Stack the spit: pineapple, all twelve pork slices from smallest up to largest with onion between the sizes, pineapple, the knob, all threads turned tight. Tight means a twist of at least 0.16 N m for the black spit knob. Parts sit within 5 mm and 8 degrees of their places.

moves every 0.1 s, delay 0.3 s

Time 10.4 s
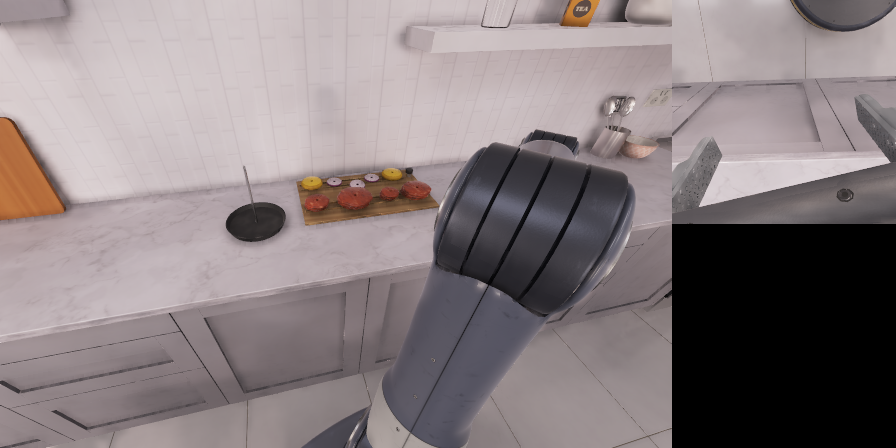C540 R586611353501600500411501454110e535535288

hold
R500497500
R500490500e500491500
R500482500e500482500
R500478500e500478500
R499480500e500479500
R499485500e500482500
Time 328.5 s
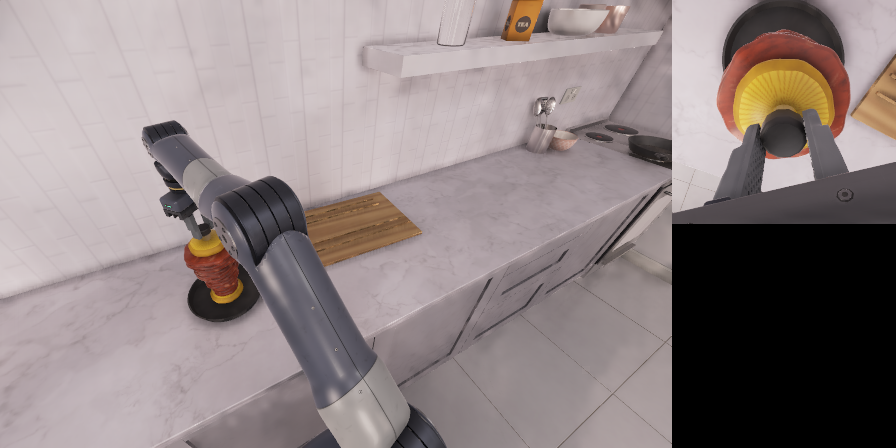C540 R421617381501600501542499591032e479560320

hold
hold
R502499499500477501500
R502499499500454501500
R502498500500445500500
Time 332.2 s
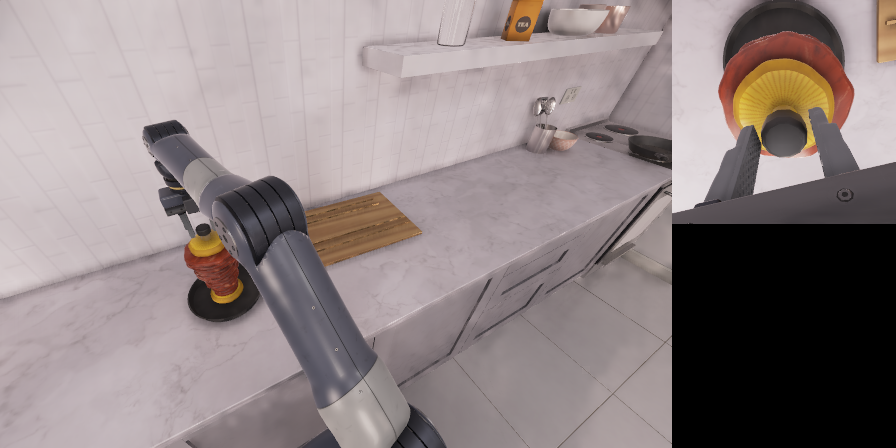C540 R421616381500600501585500552041e480560320

hold
hold
R501499499500503500500
R501499499500519500495
R501499499500537500500
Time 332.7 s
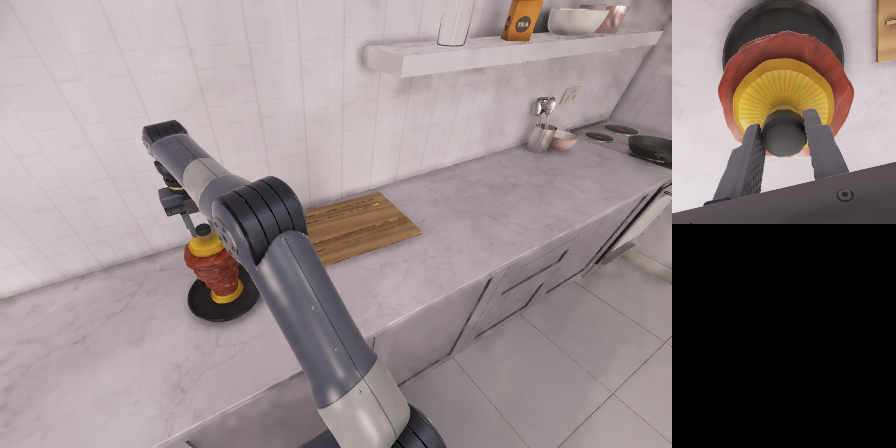C540 R421616381500600501585499552032e479560320

R501499499500545500500
R501499499501546500500
R501499499501545500500
R501499499500546500500
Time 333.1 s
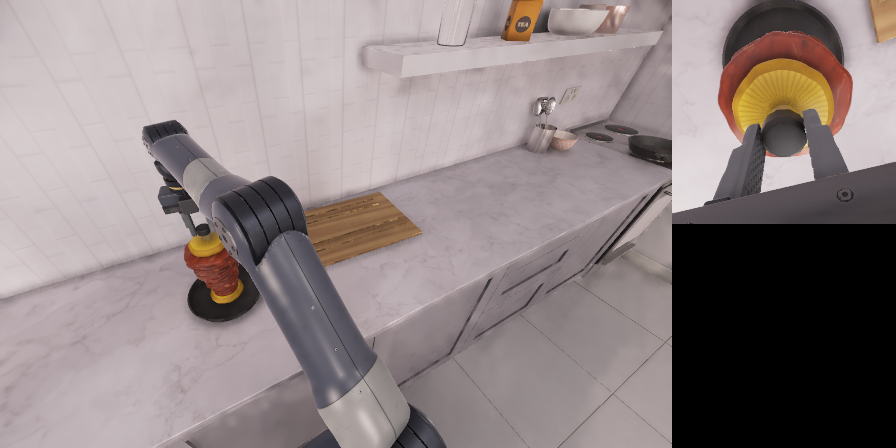C540 R421616381500600501597500526032e479560320

R501499499500546500500
R501499499500546500500
R501499499500546500500
R501499499500546500500
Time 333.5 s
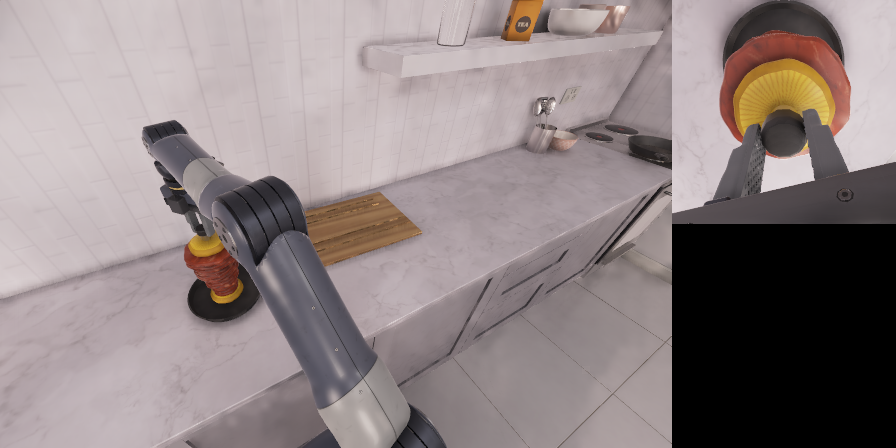C540 R421616381500600501591500457032e479560320

R501499499501545500500
R501499500501545500500
R501499500501547500500
R501499500501547501500
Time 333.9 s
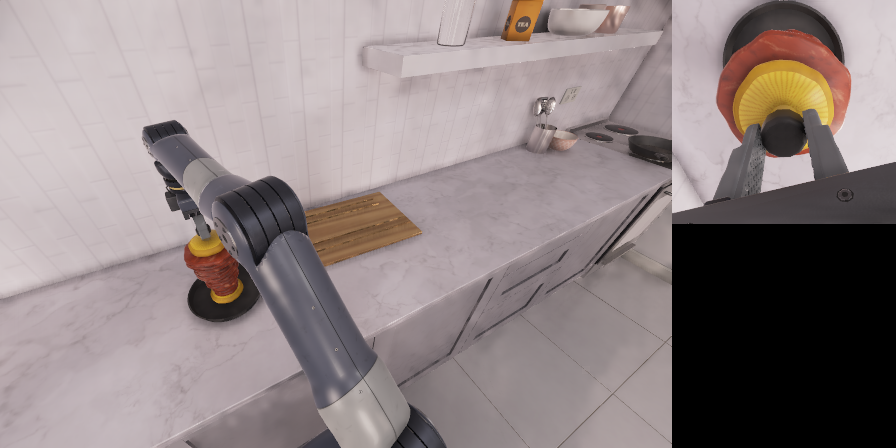C540 R421616381500600501542501409032e479560320

R501499500501546501500
R501499500501546500500
R501499500500546500500
R501499499500546500500
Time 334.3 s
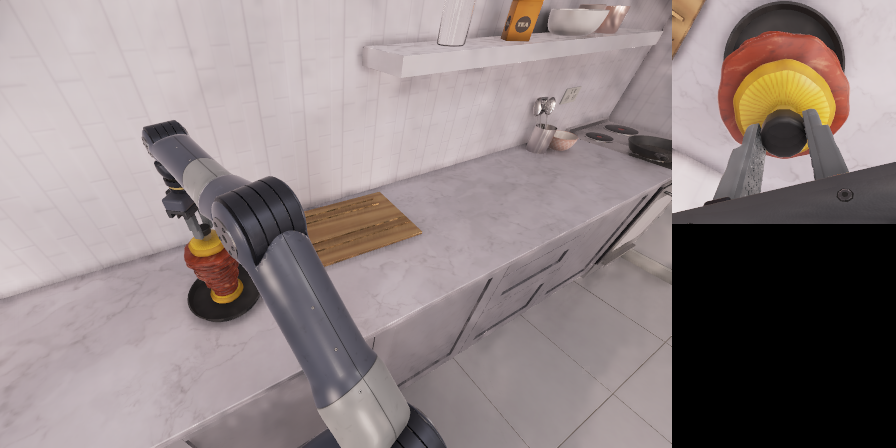C540 R421616381500600501474501403032e479560320

R502499499501545500500
R502499499501546500500
R502499499500546499500
R502499500500546499500
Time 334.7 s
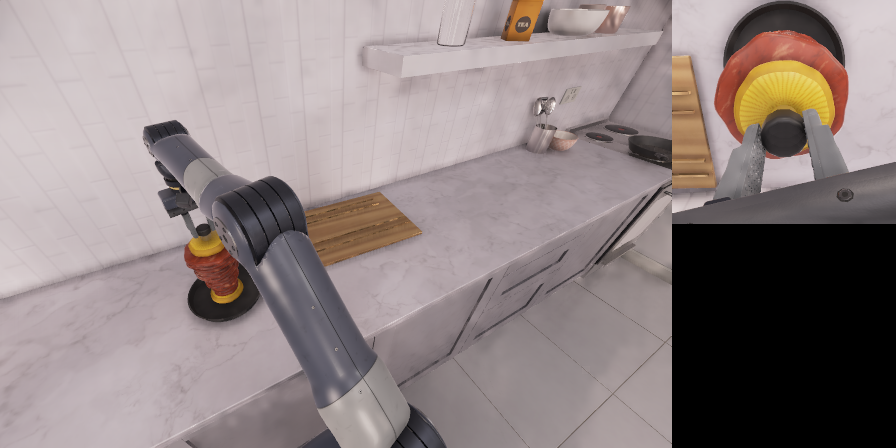C540 R421617381500600500418500442032e479560320

R502499500500546500500
R502499500500546500500
R502499499500546500500
R502499499500546500500
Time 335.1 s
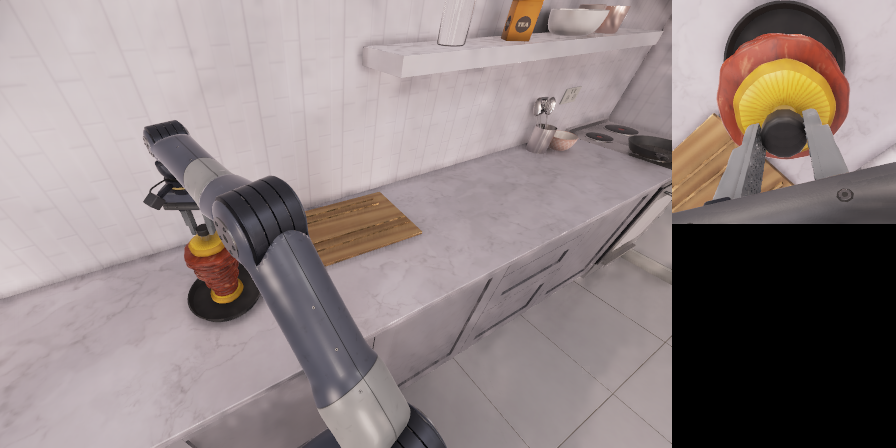C540 R421617381500600500400500508032e480560320

R502499500500547500500
R502499500500546500500
R502499500501546500500
R502499500501546500500
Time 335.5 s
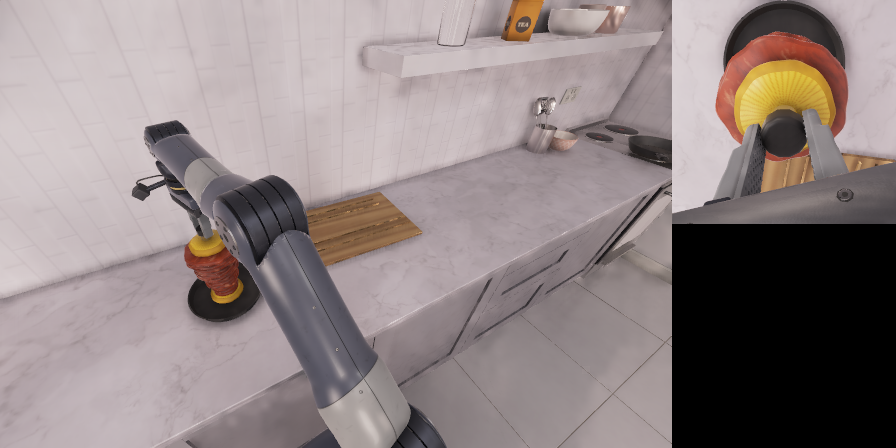C540 R421617381499600500429499570032e480560320

R502499500500545500500
R502499499500546500500
R502499499501548499500
R502499499500537499510
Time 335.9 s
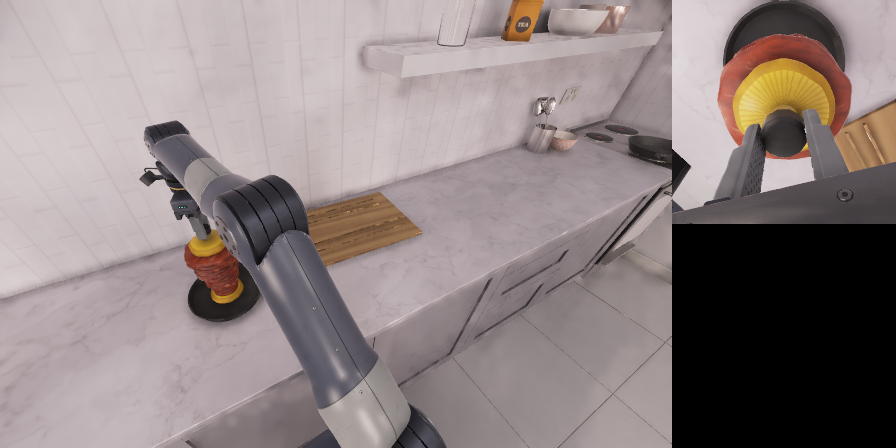C540 R421617381499600501490499600032e480559320

R502499499500517500509
hold
R501499499
hold
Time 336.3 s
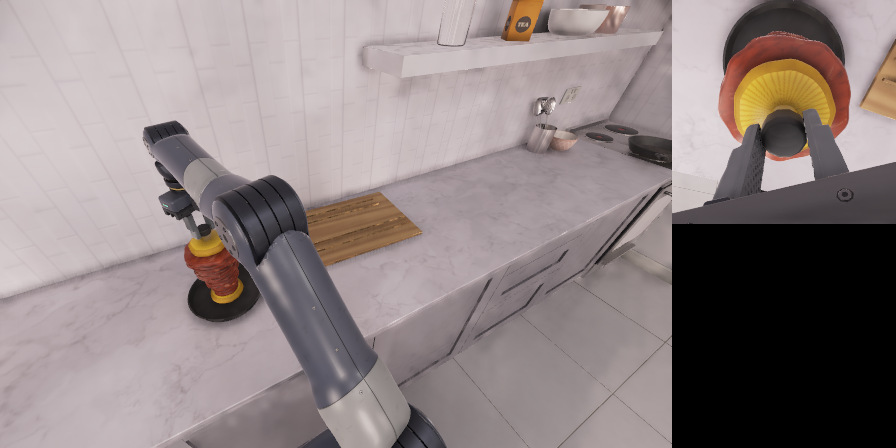C540 R421617381500600501552499585037e480560320

hold
hold
R501499500500476500500
R501499500500452500500
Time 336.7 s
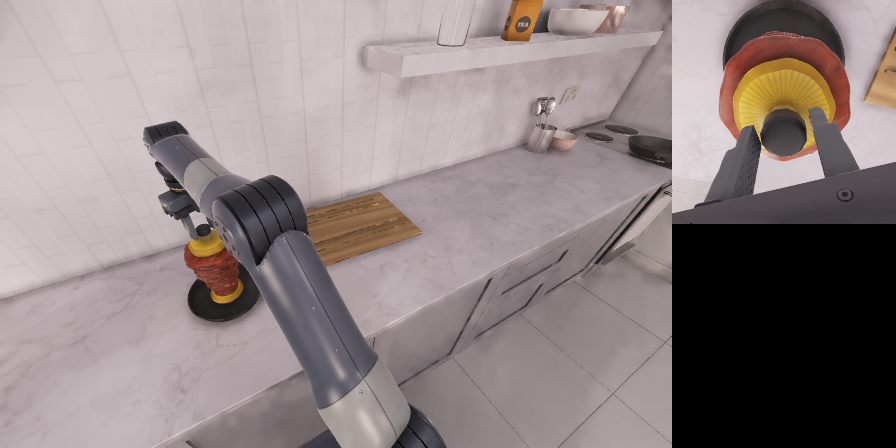C540 R421617381500600501555499583041e480559320

R502499499500444500500
R502499499500444500500
R501499499500443500500
R501499499500443500500
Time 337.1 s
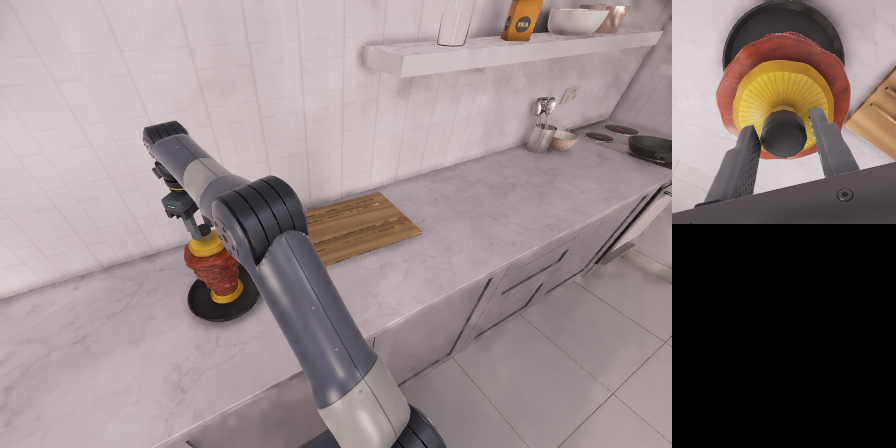C540 R421617381500600501512499599041e480560320

R502499499500443500500
R502499500500443500500
R501499500500444500500
R501499499500444500500
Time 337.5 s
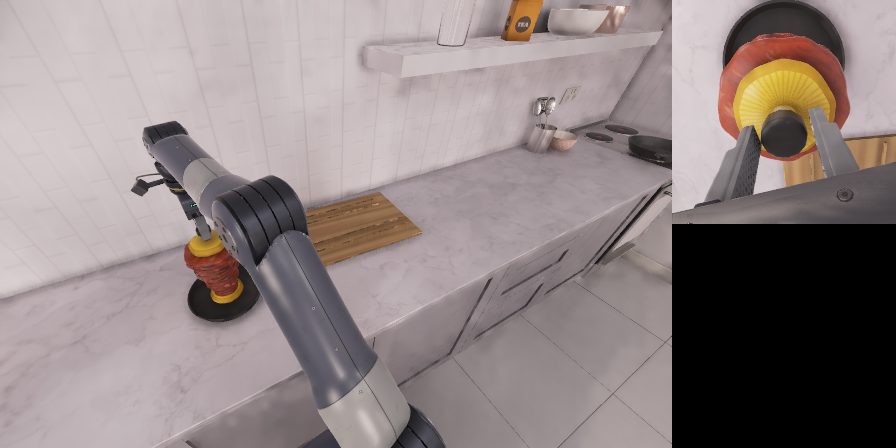C540 R421617381500600501433499574041e480560320

R501499499500443500500
R502499499500444500500
R502499499500443500500
R502499499500446500500
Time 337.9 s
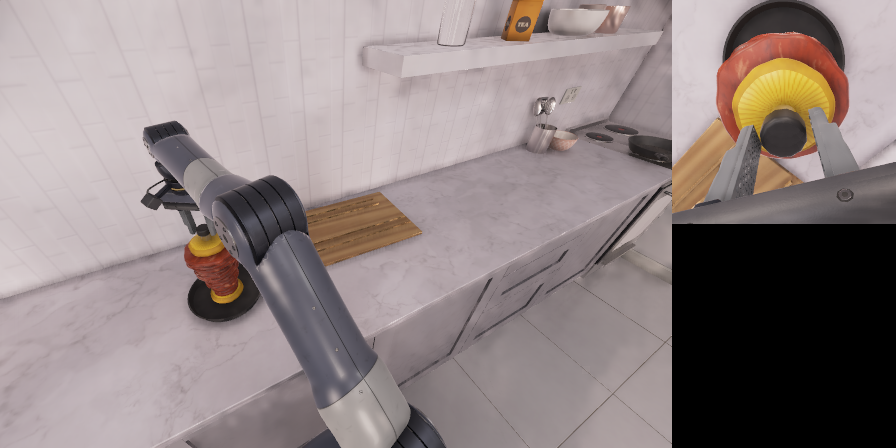C540 R421617381500600501400500498041e480560320

R501499500501467500500
hold
R501499499500499500500
hold
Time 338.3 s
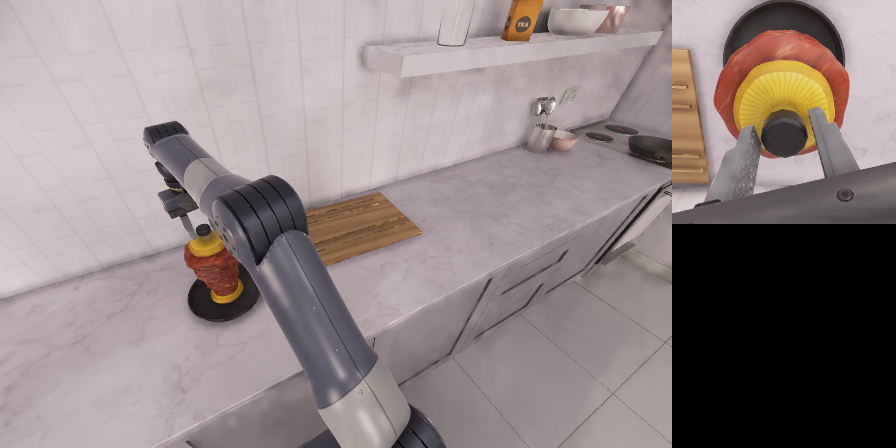C540 R421617381500600501431501427041e480559320

R502499499500500500487
hold
hold
hold
R501499500500503500500
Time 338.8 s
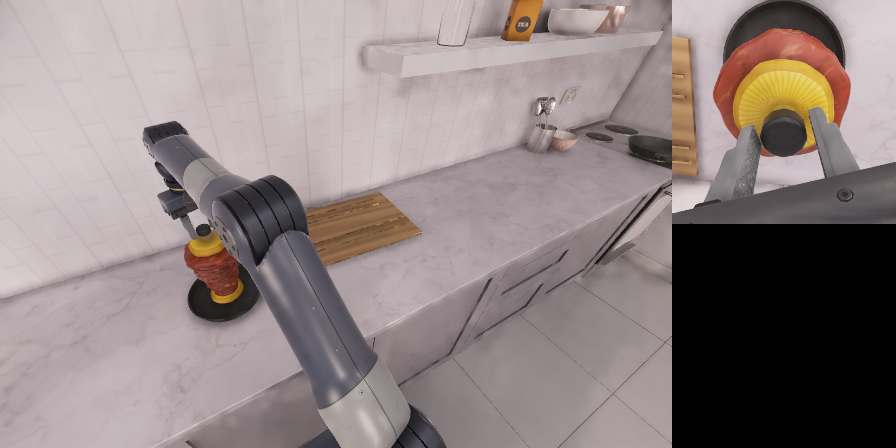C540 R421617381500600502434501425038e480559319

R501499500500519500495
R501499500500537501500
R501499500500545501500
R501499500500546500500
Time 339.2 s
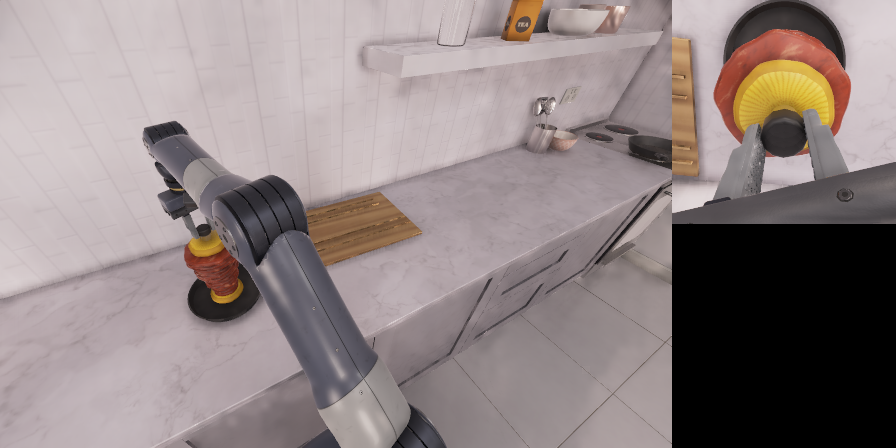C540 R421617381500600502433501426032e480559320

R501499500500546501500
R502499499500546501500
R502499500500545500500
R502499499500540500500
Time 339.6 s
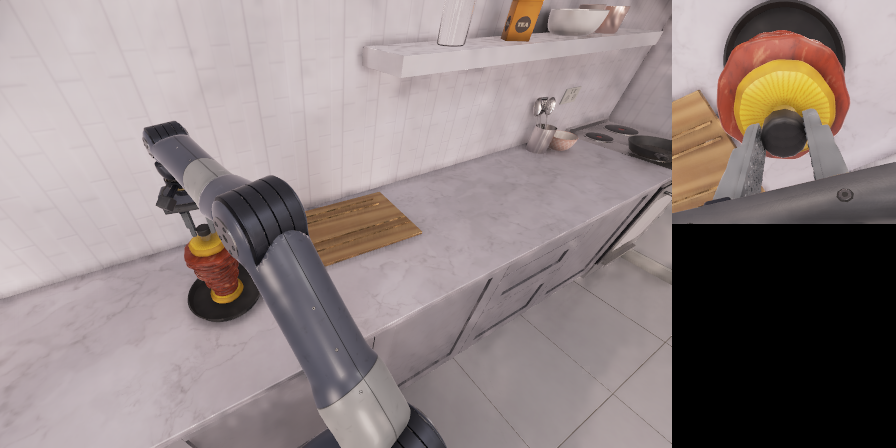C540 R421617381500600501402500478032e480560320

R502499499501533500500
R502499499500530500500
R502499499500529501500
R502499499500529500500
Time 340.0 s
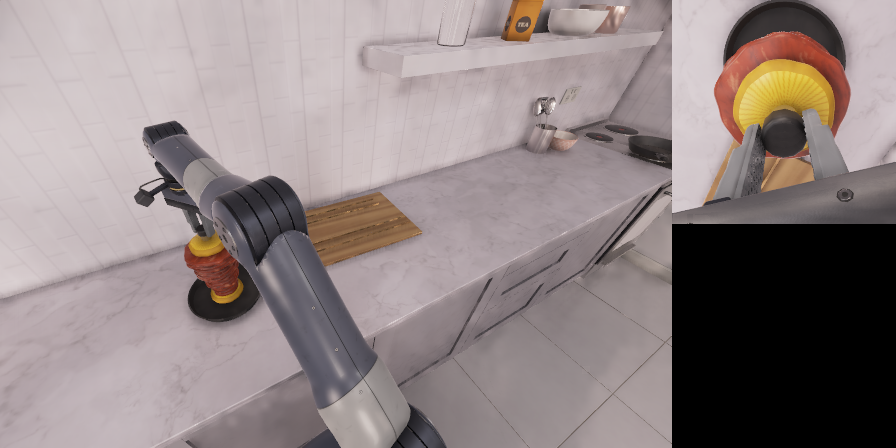C540 R421617381500600501409500542032e480560320

R502499500500529500500
R502499499500529500500
R502499499500529500500
R502499500500495500500
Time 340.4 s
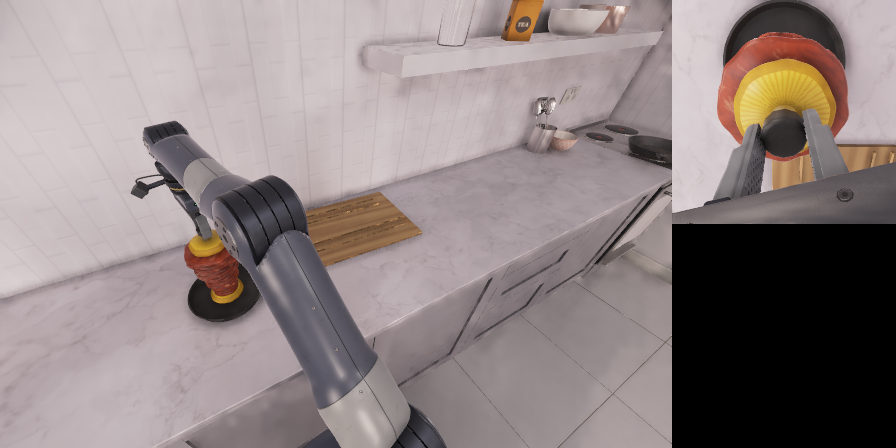C540 R421617381500600501437499578032e480560320

hold
hold
hold
hold
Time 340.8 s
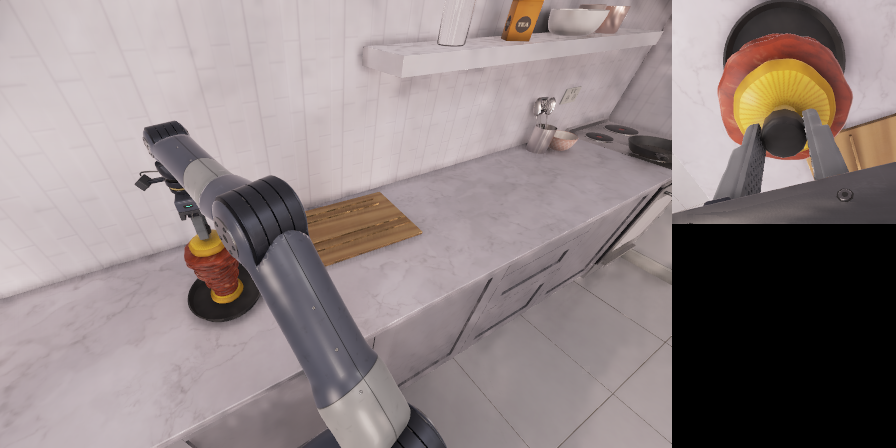C540 R421617381500600501457499590032e480560320

R502499499500503500500
R502499499500507500500
R502499499500508500500
R502499499500508500500
R502499499500506500500
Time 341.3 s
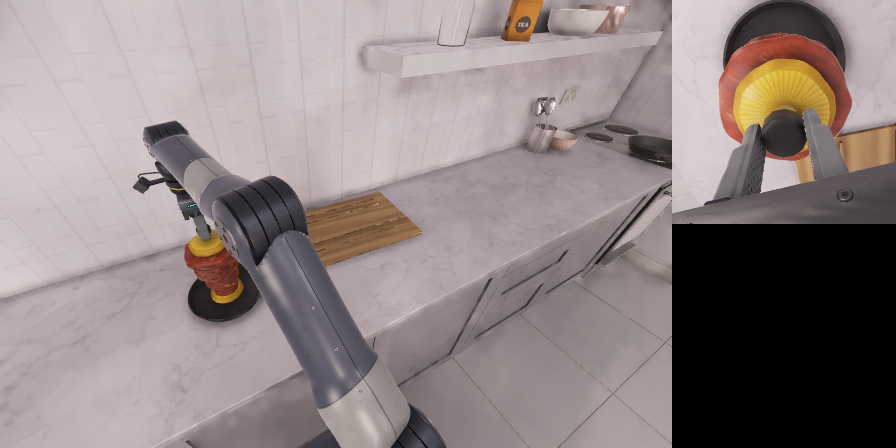C540 R421617381500600501453499588032e480560320

hold
hold
R502499499500501500511
hold
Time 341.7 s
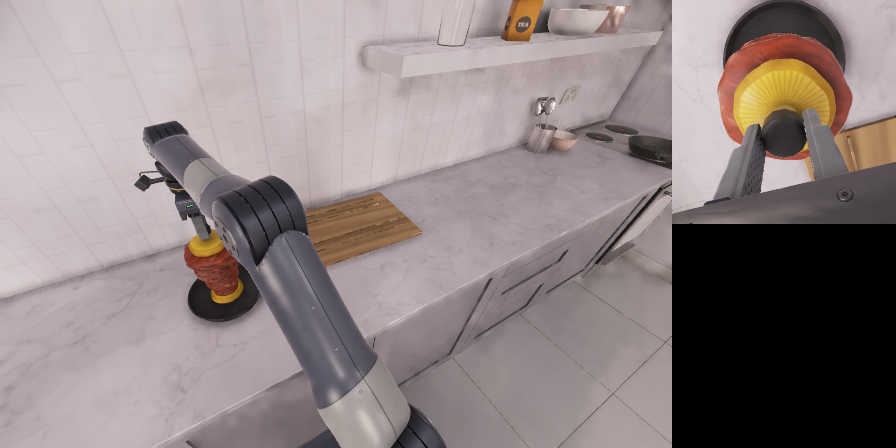C540 R421617381500600501461499592032e480560320

R501499500
hold
R501498500501500500517
R501493500504500502500
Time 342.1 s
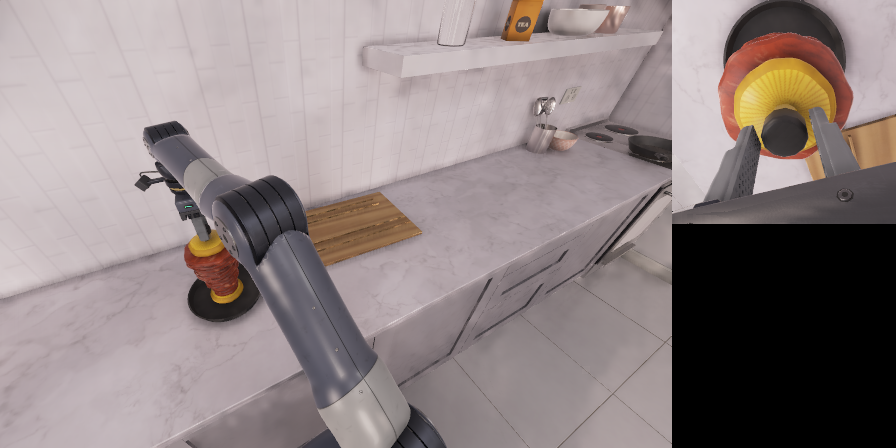C540 R421617381500600501462499593043e480560320

R501487500507500504518
R501479500510500506500
R502474498513500507500
R507473488515500507500
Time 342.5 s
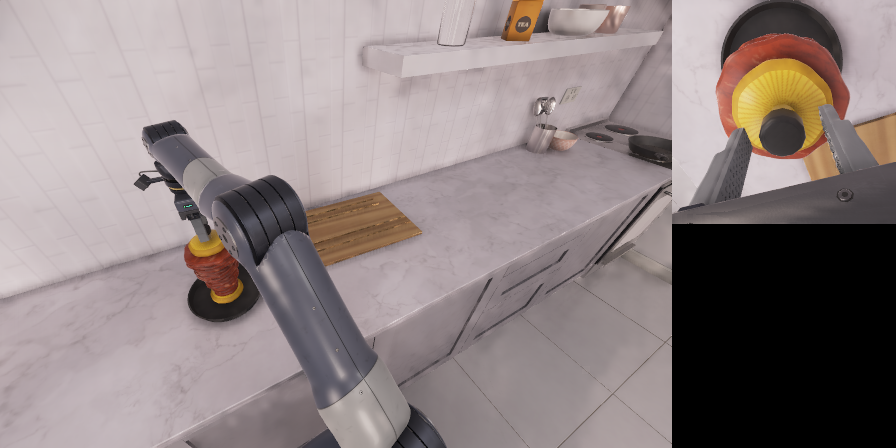C540 R421616381499600503462497593060e480559319

R513475476515500507500
R518482465515500507500
R521489460514500507500
R520494462512500506500
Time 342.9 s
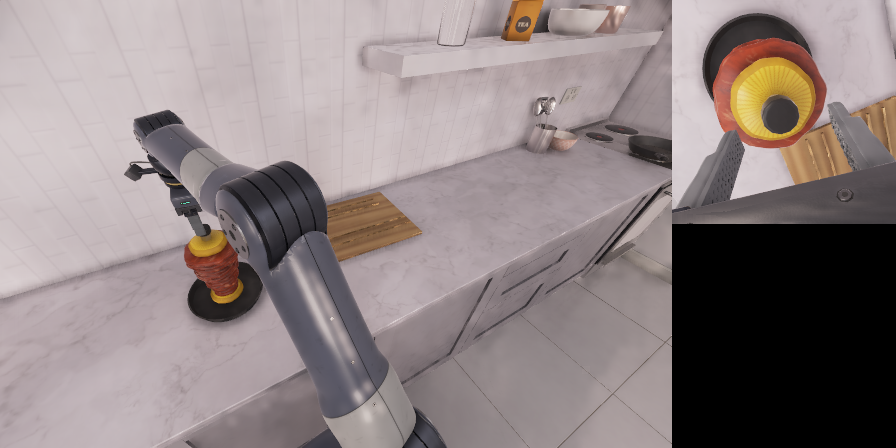C540 R422606379490597521464476590070e488548308

R518497467510500505500
R513500476507500503500
R508500486504500502500
R504500494502500501500
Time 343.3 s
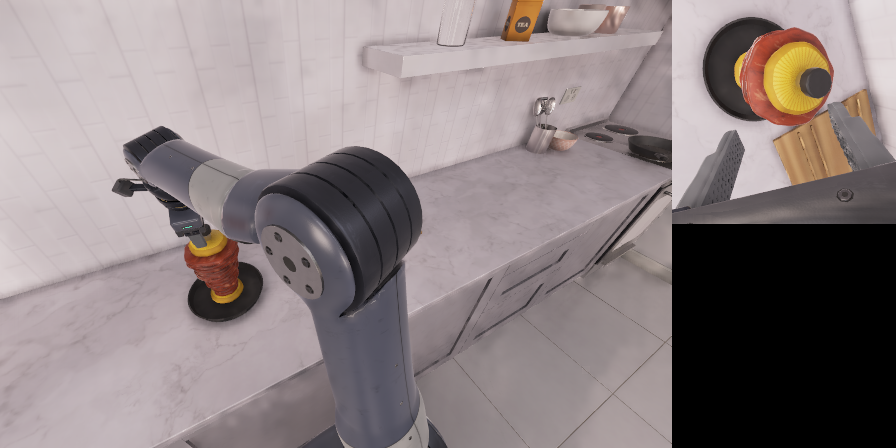C540 R429601364479589541467454583070e506536288

hold
R501500500
hold
hold
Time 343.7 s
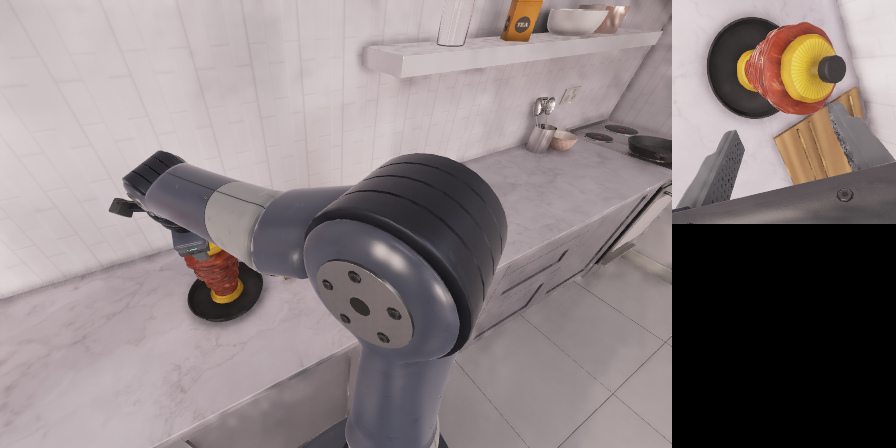C540 R433600357476584548469446579070e514534281

hold
hold
hold
hold
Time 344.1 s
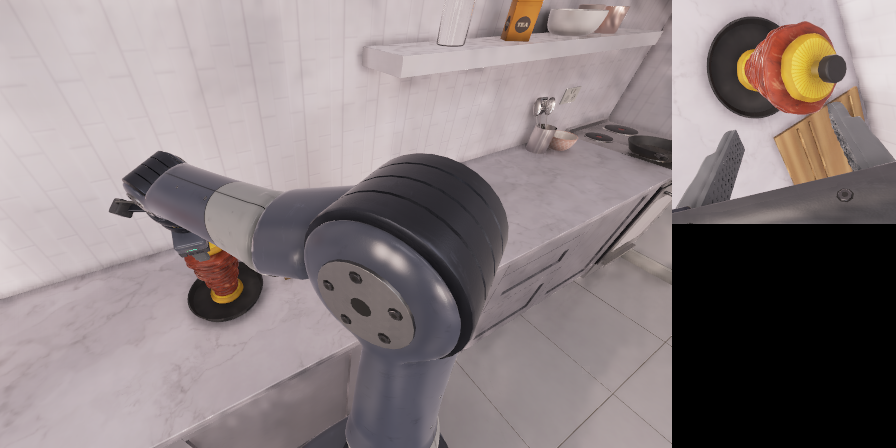C540 R433601356476584548469446579070e514534281

hold
hold
hold
hold
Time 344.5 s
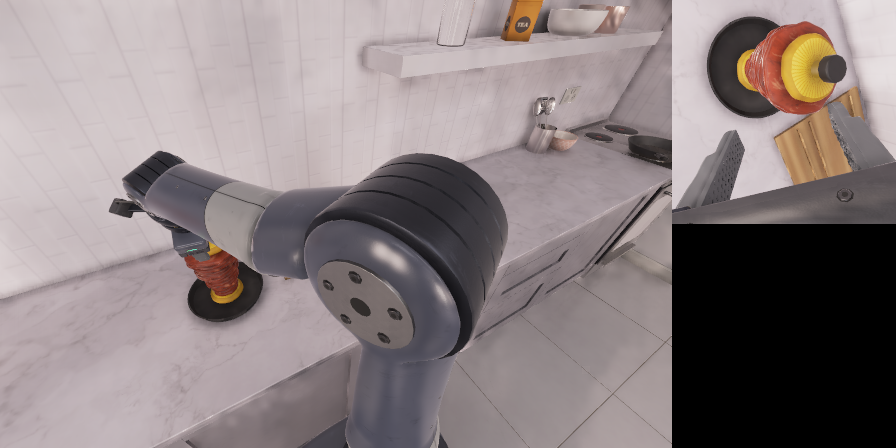C540 R433601356476584548469447579070e514534281

done
